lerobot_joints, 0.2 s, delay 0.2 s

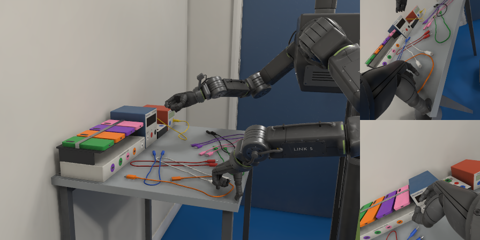R joints 41 29 -65 106 -5 -55 136, 573 6 982, 45 76 -46, 85 -53 -6, 6, tips 14 26 91, 15 53 92, 6 37 62, -8 34 55, -18 33 50. L joints -46 43 22 120 72 -48 -44, 291 345 830, 3 -2 -100, -79 61 -4, 42, tips 12 -3 100, 13 -78 101, 5 -36 62, -8 -34 55, -18 -33 49. Torso joints 785. Base. Camera 176 1240 1255, 27 -93 -24, -96 -28 1
{"right_j1.pos": 41.0, "right_j2.pos": 28.9, "right_j3.pos": -65.2, "right_j4.pos": 106.2, "right_j5.pos": -4.8, "right_j6.pos": -55.0, "right_j7.pos": 136.3, "right_grip.pos": 8, "right_thumb_x.pos": 14.4, "right_thumb_y.pos": 25.9, "right_thumb_z.pos": 90.9, "right_index_x.pos": 14.8, "right_index_y.pos": 52.9, "right_index_z.pos": 91.6, "right_middle_x.pos": 5.5, "right_middle_y.pos": 36.8, "right_middle_z.pos": 62.0, "right_ring_x.pos": -8.5, "right_ring_y.pos": 33.9, "right_ring_z.pos": 55.3, "right_little_x.pos": -18.1, "right_little_y.pos": 32.9, "right_little_z.pos": 49.7, "left_j1.pos": -46.2, "left_j2.pos": 43.0, "left_j3.pos": 21.6, "left_j4.pos": 119.8, "left_j5.pos": 71.9, "left_j6.pos": -47.9, "left_j7.pos": -43.5, "left_grip.pos": 52, "left_thumb_x.pos": 12.1, "left_thumb_y.pos": -3.2, "left_thumb_z.pos": 100.5, "left_index_x.pos": 12.6, "left_index_y.pos": -78.3, "left_index_z.pos": 101.4, "left_middle_x.pos": 5.3, "left_middle_y.pos": -36.3, "left_middle_z.pos": 62.3, "left_ring_x.pos": -8.4, "left_ring_y.pos": -34.0, "left_ring_z.pos": 55.2, "left_little_x.pos": -18.0, "left_little_y.pos": -33.2, "left_little_z.pos": 49.2, "t1.pos": 784.7, "forward.pos": 0.0, "left.pos": 0.0, "turn_left.pos": 0.0}

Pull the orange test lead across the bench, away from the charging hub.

{"right_j1.pos": 41.0, "right_j2.pos": 28.9, "right_j3.pos": -65.2, "right_j4.pos": 106.3, "right_j5.pos": -4.8, "right_j6.pos": -55.0, "right_j7.pos": 136.3, "right_grip.pos": 8, "right_thumb_x.pos": 14.6, "right_thumb_y.pos": 26.1, "right_thumb_z.pos": 90.1, "right_index_x.pos": 14.8, "right_index_y.pos": 52.7, "right_index_z.pos": 91.6, "right_middle_x.pos": 5.5, "right_middle_y.pos": 36.9, "right_middle_z.pos": 61.4, "right_ring_x.pos": -8.5, "right_ring_y.pos": 33.9, "right_ring_z.pos": 55.4, "right_little_x.pos": -17.6, "right_little_y.pos": 33.0, "right_little_z.pos": 49.1, "left_j1.pos": -46.4, "left_j2.pos": 43.1, "left_j3.pos": 21.9, "left_j4.pos": 120.0, "left_j5.pos": 71.9, "left_j6.pos": -48.1, "left_j7.pos": -43.4, "left_grip.pos": 66, "left_thumb_x.pos": 11.6, "left_thumb_y.pos": 7.8, "left_thumb_z.pos": 98.9, "left_index_x.pos": 12.5, "left_index_y.pos": -78.1, "left_index_z.pos": 100.9, "left_middle_x.pos": 5.3, "left_middle_y.pos": -36.4, "left_middle_z.pos": 62.6, "left_ring_x.pos": -8.4, "left_ring_y.pos": -33.7, "left_ring_z.pos": 55.9, "left_little_x.pos": -17.7, "left_little_y.pos": -33.4, "left_little_z.pos": 49.2, "t1.pos": 784.5, "forward.pos": 0.0, "left.pos": 0.0, "turn_left.pos": 0.0}
